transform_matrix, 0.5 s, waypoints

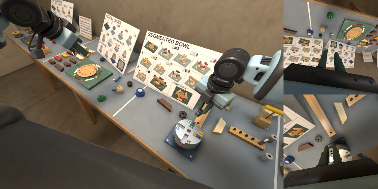R 472 -113 149, 0 1 -100, -62 -78 -1, 13. L 467 380 315, 57 -1 -82, 30 94 19, 21. Base. Head 19 48. Camera 121 25 555, 64 21 -74, 32 -95 0
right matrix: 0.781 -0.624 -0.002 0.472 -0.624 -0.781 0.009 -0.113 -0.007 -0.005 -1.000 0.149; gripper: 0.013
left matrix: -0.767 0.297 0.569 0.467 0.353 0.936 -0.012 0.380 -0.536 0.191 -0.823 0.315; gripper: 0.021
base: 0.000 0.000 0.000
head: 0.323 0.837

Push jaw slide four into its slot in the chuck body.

right matrix: 0.998 0.057 -0.002 0.452 0.057 -0.998 0.007 -0.068 -0.002 -0.007 -1.000 0.159; gripper: 0.000
left matrix: -0.767 0.297 0.569 0.467 0.353 0.936 -0.013 0.380 -0.536 0.191 -0.822 0.315
head: 0.321 0.837
